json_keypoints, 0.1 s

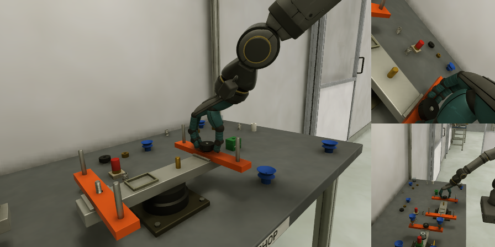R 467 118 93, -1 0 -100, 99 10 -1, 37, tips 13 15 105, 18 64 105, 4 65 105. Base. Camera 159 423 247, 76 -61 -23, -64 -77 -6
{"arm": {"points": [468.7, 118.0, 213.0, 438.9, 115.5, 93.3, 496.0, 121.3, 92.7], "thumb": [13.2, 14.5, 104.6], "index": [18.1, 64.5, 105.2], "middle": [3.8, 64.7, 105.5]}, "base": [0.0, 0.0, 0.000]}

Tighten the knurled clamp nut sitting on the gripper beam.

{"arm": {"points": [469.4, 117.5, 213.3, 442.3, 106.5, 93.5, 495.2, 128.2, 93.1], "thumb": [13.3, 14.5, 104.6], "index": [18.0, 64.9, 105.2]}, "base": [0.1, 0.0, 0.000]}
